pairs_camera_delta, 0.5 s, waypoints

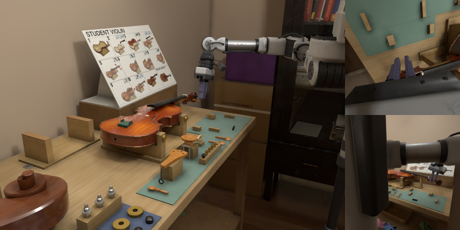R 130 -84 1383, -12 99 11, -46 5 -89, 13. Base. Camera 464, 0 -95 -33

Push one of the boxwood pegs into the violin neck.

position x=-14 y=+2 z=+25 rotation rx=+11.7 ry=+2.2 rz=-6.4 | base forward=+0 left=+0 turn_left=+0.0
